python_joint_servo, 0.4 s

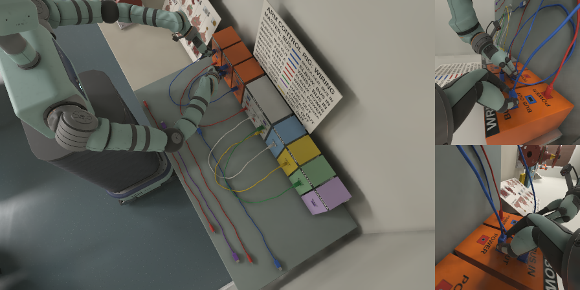R joints 49 29 -53 66 77 -28 -74, 619 -73 912, 76 1 -65, -3 100 -2, 5, tips 15 26 104, 13 49 105, 6 38 53. L joints 53 24 -46 67 80 -44 -63, 613 19 961, 66 -7 -75, 6 100 -4, 5, tips 15 -26 104, 13 -49 105, 6 -38 53. Torso joints 345. Base. Camera 242 -707 2058, 16 28 -95, 88 -48 1
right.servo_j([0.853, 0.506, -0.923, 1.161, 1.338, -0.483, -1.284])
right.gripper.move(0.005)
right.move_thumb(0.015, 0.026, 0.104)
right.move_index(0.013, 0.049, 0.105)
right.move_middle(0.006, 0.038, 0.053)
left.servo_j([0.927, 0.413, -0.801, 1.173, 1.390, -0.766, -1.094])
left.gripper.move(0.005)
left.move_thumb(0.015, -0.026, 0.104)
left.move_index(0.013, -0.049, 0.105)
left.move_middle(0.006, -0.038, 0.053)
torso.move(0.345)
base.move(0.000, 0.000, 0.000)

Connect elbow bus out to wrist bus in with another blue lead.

right.servo_j([0.892, 0.477, -0.930, 1.067, 1.457, -0.497, -1.413])
right.gripper.move(0.000)
right.move_thumb(0.018, 0.059, 0.088)
right.move_index(0.020, 0.017, 0.086)
left.servo_j([0.958, 0.383, -0.789, 1.072, 1.476, -0.773, -1.222])
left.gripper.move(0.000)
left.move_thumb(0.017, -0.057, 0.089)
left.move_index(0.020, -0.019, 0.087)
